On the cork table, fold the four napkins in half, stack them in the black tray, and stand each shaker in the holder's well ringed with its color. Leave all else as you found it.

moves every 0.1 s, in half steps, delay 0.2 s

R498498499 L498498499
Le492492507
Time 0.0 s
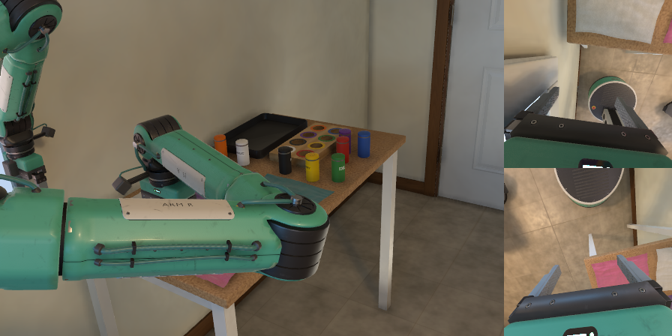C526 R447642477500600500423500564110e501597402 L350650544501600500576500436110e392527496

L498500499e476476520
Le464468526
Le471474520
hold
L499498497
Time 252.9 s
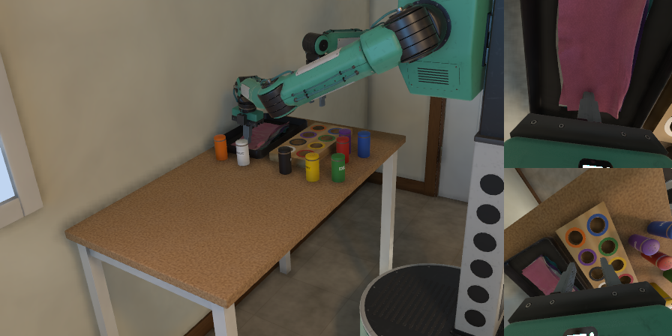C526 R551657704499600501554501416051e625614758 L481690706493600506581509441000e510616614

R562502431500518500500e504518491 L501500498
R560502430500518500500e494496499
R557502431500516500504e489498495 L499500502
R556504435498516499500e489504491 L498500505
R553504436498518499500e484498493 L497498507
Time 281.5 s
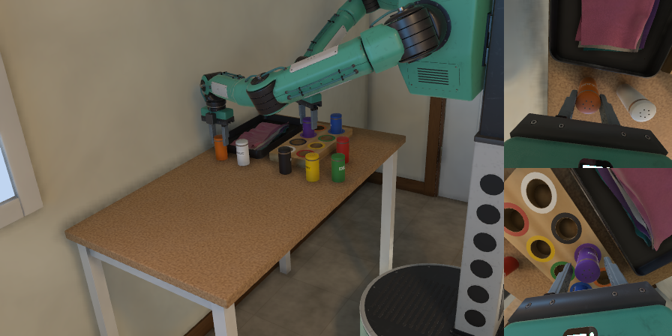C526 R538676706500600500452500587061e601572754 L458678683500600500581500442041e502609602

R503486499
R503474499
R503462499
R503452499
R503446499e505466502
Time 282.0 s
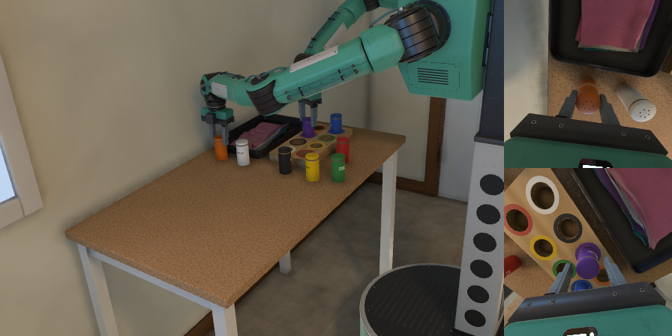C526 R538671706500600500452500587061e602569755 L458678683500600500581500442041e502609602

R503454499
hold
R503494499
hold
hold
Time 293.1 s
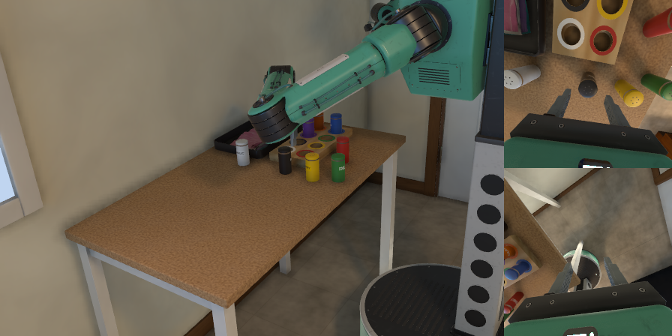C526 R615645759500600500582500557061e704566770 L512666646500600501581501441065e503610552

hold
hold
hold
L502498501
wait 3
L502506501498500499500
L503512503
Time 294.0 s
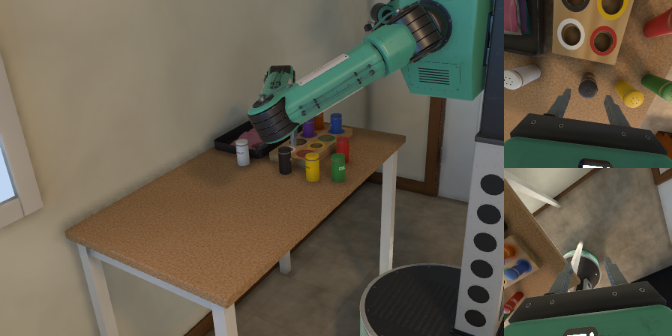C526 R615645758500600500582500557061e704566770 L512666646500600501581501442065e503610552

L505518504
L505522504499502502500
L502524501
L500526500500500500500
L501526498
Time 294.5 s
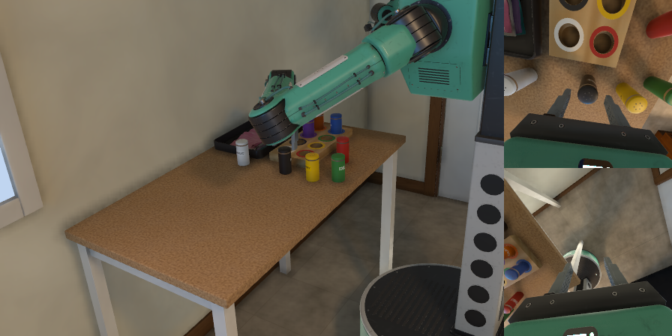C526 R615645758500600500582500557061e704566770 L513672647500600500581500441065e503612554

L501526498
L501522498
L501516498
hold
hold
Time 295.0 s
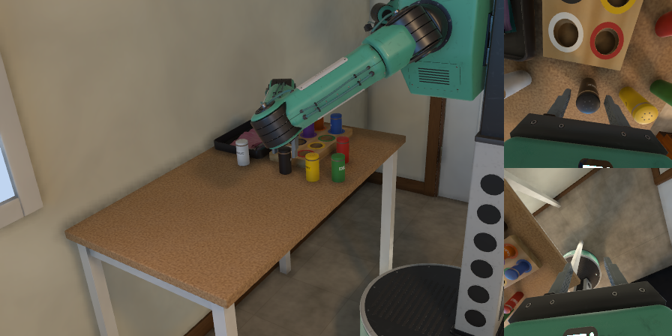C526 R615645758500600500582500557061e704566770 L513678647500600500581500441065e504615555

L501498498500500500495
hold
L501498498500500500495
hold
L501498498500500500495
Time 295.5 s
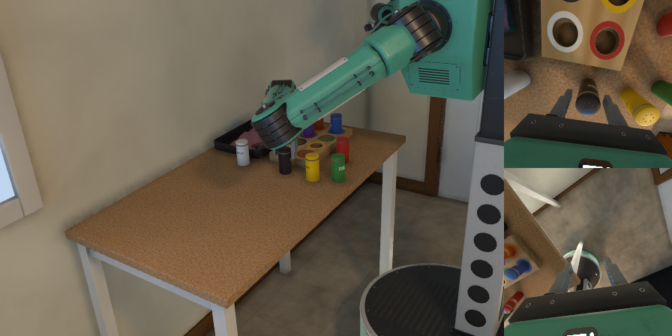C526 R615645758500600500582500557061e704566770 L513678647500600499581500441056e504615555

hold
L501500498500500500495
hold
L501500498500500500495
L501498498
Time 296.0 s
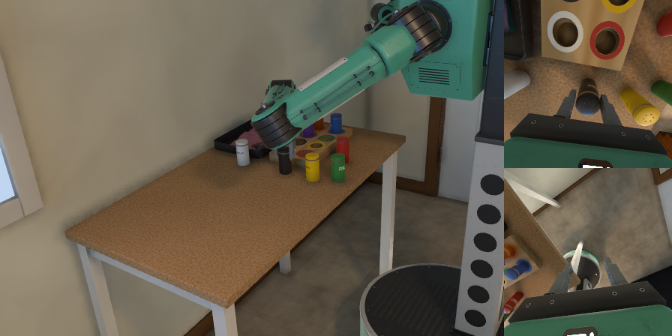C526 R615645758500600500582500557061e704566770 L513678647500600499581499441042e504615555

L501498498500500500495
hold
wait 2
L501486498
L503474499502500501500
L502460501
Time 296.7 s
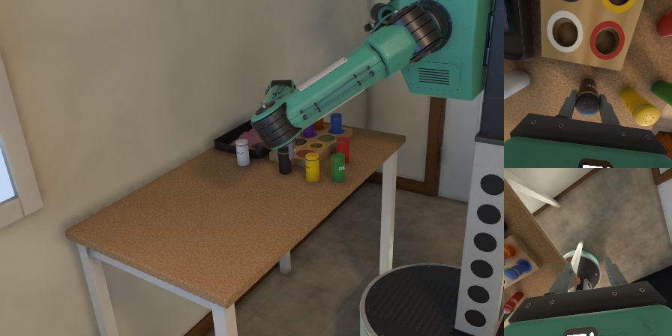C526 R615645758500600500582500557061e704566770 L513678647500600499581499441041e504615555

L504452502
L501454503
L502466505
L505480513
L510492522
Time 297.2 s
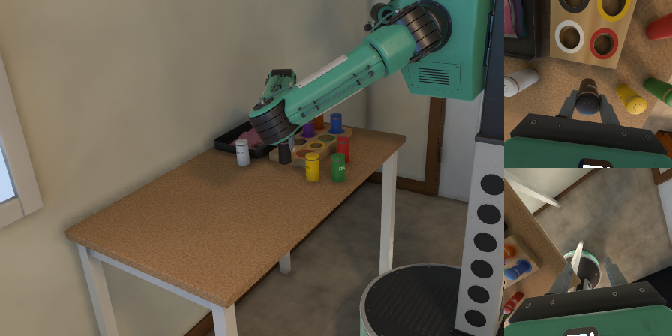C526 R615645758500600500582500557061e704566770 L513668648500600500581500441041e503611555

L516498538
L518498552
L523496565
L526496573e499510581
L528498579e501508586
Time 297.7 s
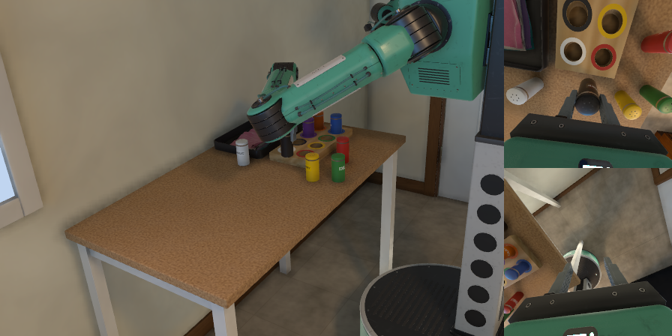C526 R615645758500600500582500557061e704566770 L516666658500600500581500441041e502614568

L529498581502500501500
R502498496 L528498579
L527496576
L522496567
L519496555
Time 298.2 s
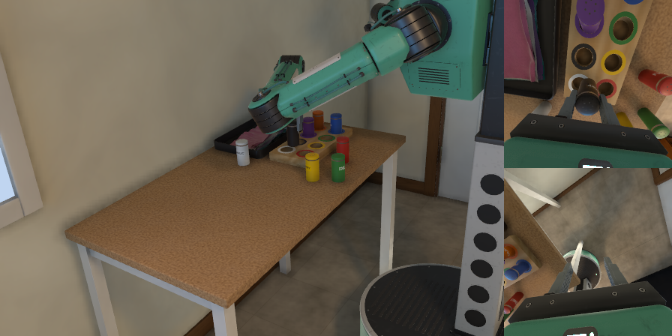C526 R615645758500600500582500557061e704566770 L524666680500600500581500441041e504617591

L513498539
L509498524
L505500509
L502504501
L501506498
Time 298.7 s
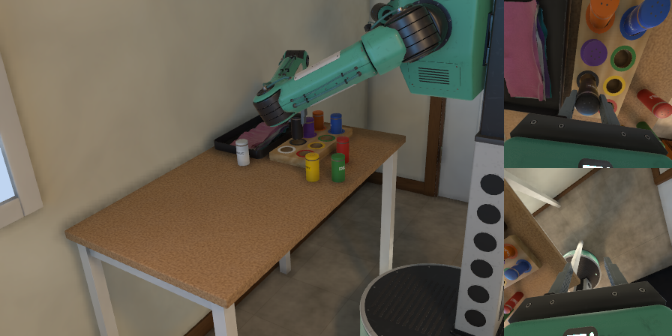C526 R615645758500600500582500557061e704566770 L527666692500600500581500441041e506617601

L501506498
hold
L502500496
hold
hold
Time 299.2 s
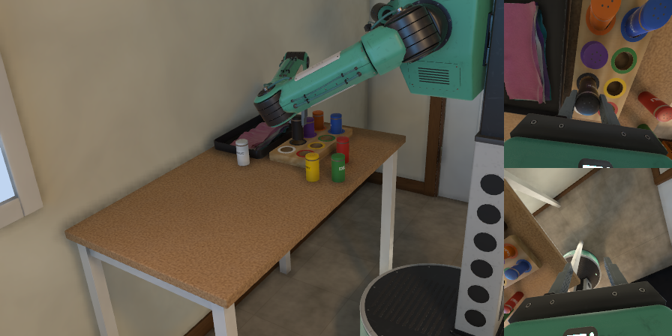C526 R615645758500600500582500557061e704566770 L527668692500600500581500441041e506618601

hold
hold
hold
L500498496
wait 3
L499500497
L498502499
L499504497
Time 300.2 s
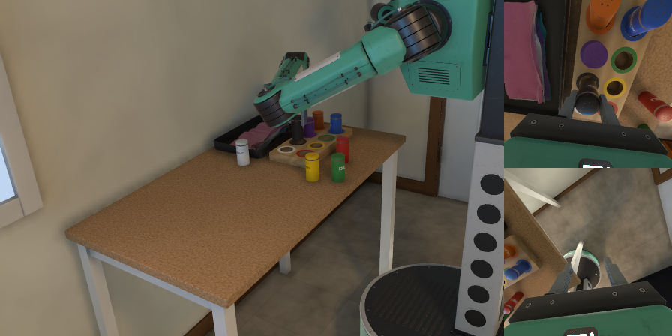C526 R615645758500600500582500557061e704566770 L527668692500600500581500441041e506618600

L501506498
L501508498
L501510498
L499510497
L499510497
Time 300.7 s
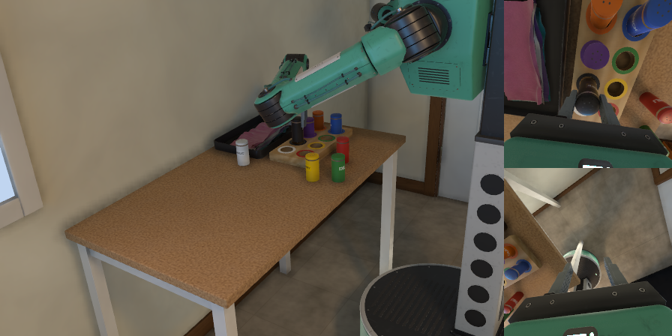C526 R615645758500600500582500557061e704566770 L527670692500600500581500441041e507619600

L499512497
L501514498
L502512496
L502512496
L501510498
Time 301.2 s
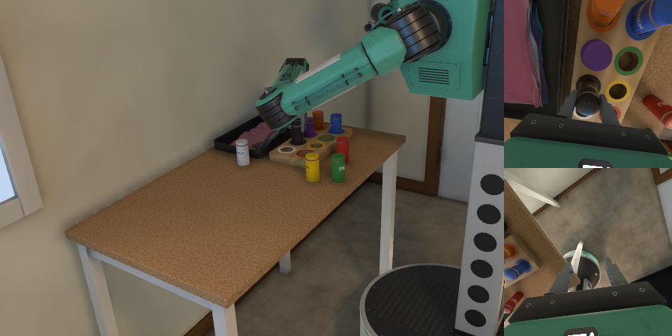C526 R615645758500600500582500557061e704566770 L527674692500600500581500441041e508620600

L501506498
hold
hold
hold
L499498497502500501513
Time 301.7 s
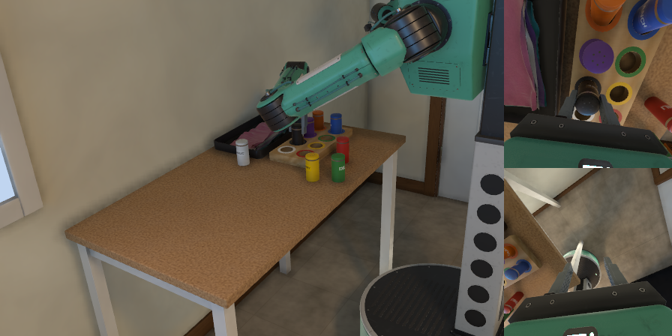C526 R615645758500600500582500557061e704566770 L527676692500600500581500441041e508621600

hold
hold
hold
L501494498
L501488498
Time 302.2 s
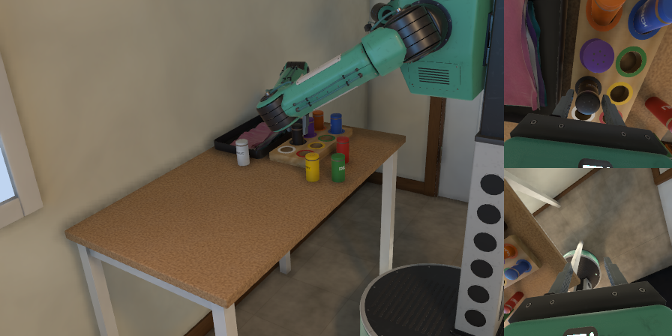C526 R615645758500600500582500557061e704566770 L527676692499600501581501441054e508621600

L502474496
L502460496
L502452496
L502448496
L499456497
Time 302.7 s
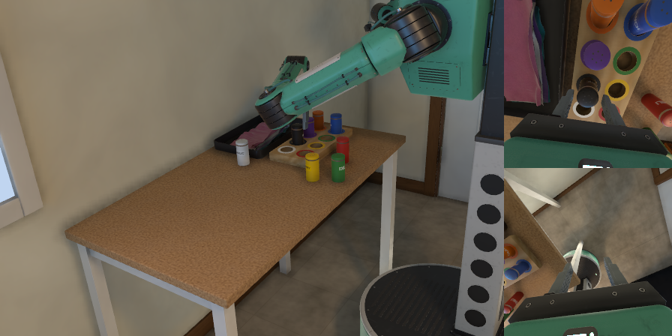C526 R615645758500600500582500557061e704566770 L527669692499600501581501441054e507619600

L499476497
hold
hold
L490496493500500500503
L477494488500500500504
L461490480
